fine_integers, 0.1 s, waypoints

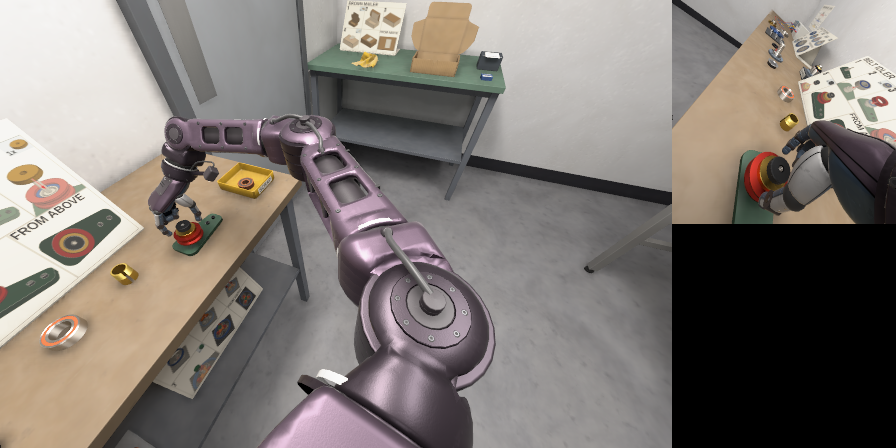R 582 -212 62, 0 0 -100, 27 96 0, 35, tips 13 6 105, 13 72 106, 5 36 62, -8 34 56, -18 33 50. Base. Camera 92 -71 475, 34 -58 -74, -86 -51 0
58238,-21227,6236,4334,31107,48,3540,1300,620,10475,1304,7217,10556,522,3624,6204,-849,3369,5562,-1787,3263,5004,0,0,0

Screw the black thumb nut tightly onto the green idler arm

58301,-21290,6229,4472,31077,-2,2637,1304,1114,10476,1307,6411,10556,522,3625,6213,-852,3374,5577,-1763,3264,5005,2,10,1
